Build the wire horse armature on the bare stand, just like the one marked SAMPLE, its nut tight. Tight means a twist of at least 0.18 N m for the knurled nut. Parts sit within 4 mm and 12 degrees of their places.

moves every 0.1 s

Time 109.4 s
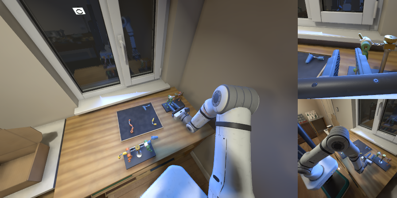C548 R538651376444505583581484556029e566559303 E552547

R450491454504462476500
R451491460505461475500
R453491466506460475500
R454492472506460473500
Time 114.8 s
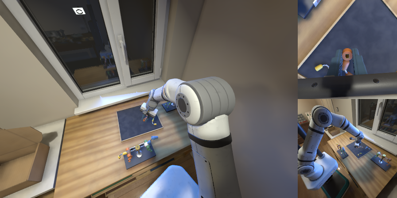C548 R492658346463592485416474548018e528543289 E552547

R550484519487533524500
R550485518489533525500
R551487518491533526500
R551488519493533527500
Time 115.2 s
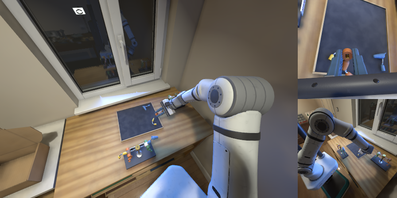C548 R514652355427568500464460584018e550543292 E552547

R552491520495533527500
R553493521496534527500
R554495522497535527500
R555498523498535526500
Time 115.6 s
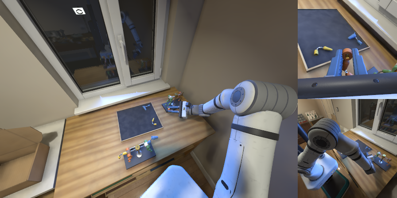C548 R538649364415535540526463589018e570549294 E552547

R556502526499536524500
R558505529499536523500
R557506533499535523500
R555506539499534522500
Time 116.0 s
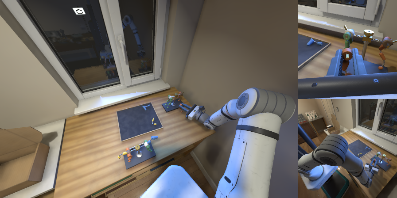C548 R563651378439509579577484561018e583559298 E552547

R545504543500529519500
R529501545502521515500
R513499538502513509500
R501499524
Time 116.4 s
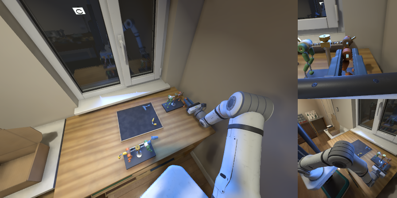C548 R575651394462498593593499538018e583568303 E552547

R496498510500501501500
R496499504
R497500502
hold
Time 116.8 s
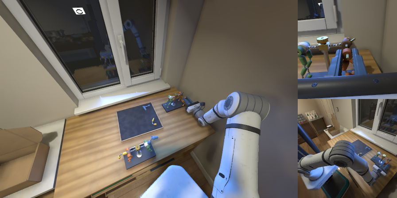C548 R574651396462498593593499538018e582569305 E552547

hold
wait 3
R499499501
R498499503
R498500505500500499500
